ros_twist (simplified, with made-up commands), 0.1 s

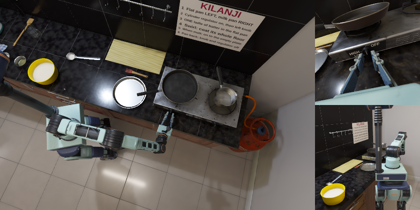R 689 3 882, 44 80 -42, 87 -49 0, 27. Base. Camera 542 -305 2244, 5 28 -96, 98 -18 0

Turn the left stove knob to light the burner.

twist: {linear: {x: 0.006, y: 0.016, z: -0.006}, angular: {x: 0.00, y: 0.00, z: 0.00}}
gripper: {position: 0.027}
cmd_vel: {linear: {x: 0.000, y: 0.000}, angular: {z: 0.00}}
